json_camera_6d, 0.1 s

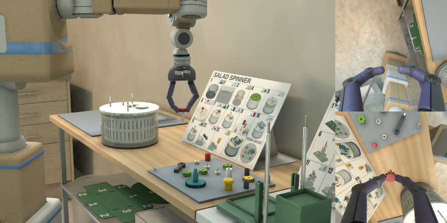R 49 -11 1647, 1 98 20, -100 3 -9, 17, tips 0 -18 146, 0 15 146. L -599 -154 1964, -1 98 19, 99 -2 16, 26, tips 0 22 130, 0 -21 130. Base. Camera 500, -1 -98 -21
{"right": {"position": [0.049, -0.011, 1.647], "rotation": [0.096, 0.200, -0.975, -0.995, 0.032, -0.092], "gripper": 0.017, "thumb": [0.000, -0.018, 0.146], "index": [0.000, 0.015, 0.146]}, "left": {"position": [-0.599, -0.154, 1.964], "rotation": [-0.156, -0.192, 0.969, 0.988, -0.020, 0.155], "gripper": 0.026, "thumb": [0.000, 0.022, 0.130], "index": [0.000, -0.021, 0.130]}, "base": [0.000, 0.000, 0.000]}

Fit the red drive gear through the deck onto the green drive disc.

{"right": {"position": [0.005, -0.035, 1.699], "rotation": [0.455, 0.175, -0.873, -0.891, 0.104, -0.443], "gripper": 0.002, "thumb": [0.000, -0.007, 0.141], "index": [0.000, -0.003, 0.139]}, "left": {"position": [-0.599, -0.154, 1.964], "rotation": [-0.156, -0.192, 0.969, 0.988, -0.021, 0.155], "gripper": 0.027, "thumb": [0.000, 0.022, 0.130], "index": [0.000, -0.021, 0.130]}, "base": [0.000, 0.000, 0.000]}
